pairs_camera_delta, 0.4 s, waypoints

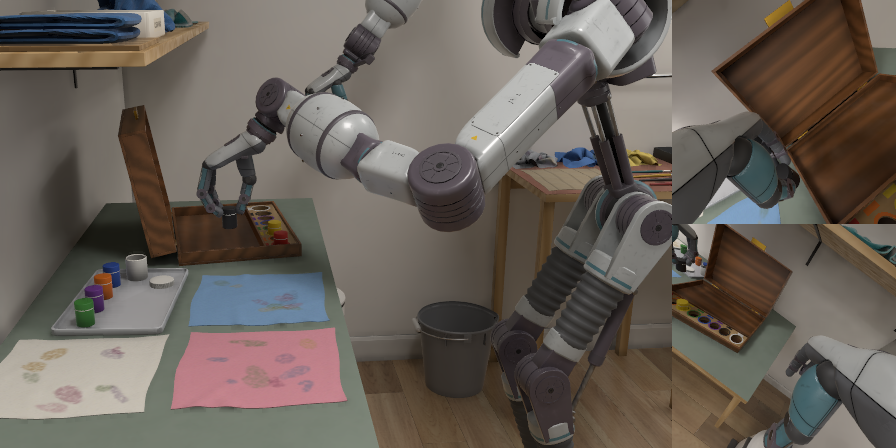R -33 -285 2146, 1 96 29, -98 6 -18, 62, tips 21 2 153, 21 114 155, 8 55 93. L -228 -38 1608, 0 96 28, 100 -2 9, 23, tips 21 -36 153, 30 -78 155, 6 -80 155. Base. Camera 553, 0 -96 -29

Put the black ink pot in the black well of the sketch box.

R: position x=+0 y=+0 z=+0 rotation rx=-0.1 ry=+0.0 rz=+0.1 grip=+1 thumb thumb_x=+0 thumb_y=-1 thumb_z=+0 index index_x=+0 index_y=+1 index_z=+0 middle middle_x=+0 middle_y=+0 middle_z=+0 | L: position x=+22 y=-44 z=+154 rotation rx=-0.1 ry=-1.2 rz=-0.5 grip=-15 thumb thumb_x=+1 thumb_y=-12 thumb_z=-3 index index_x=+0 index_y=+7 index_z=-2 middle middle_x=+0 middle_y=+4 middle_z=-1
